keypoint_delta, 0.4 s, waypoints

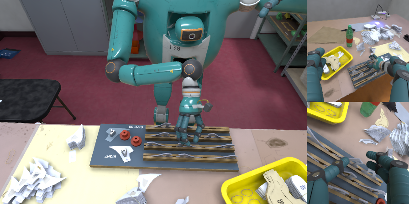R 119 575 344, -1 72 -70, -79 -44 -43, 34, tips 0 -26 145, 12 25 147, -12 25 147. L 340 220 461, -45 50 -74, -87 -7 48, 126, tips 0 75 145, 12 -74 147, -12 -74 147. Base. Camera 716, -1 74 67, 100 1 0

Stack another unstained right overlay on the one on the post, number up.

R647538545496417426485399456t500501500i500499500m500500500 L500500500
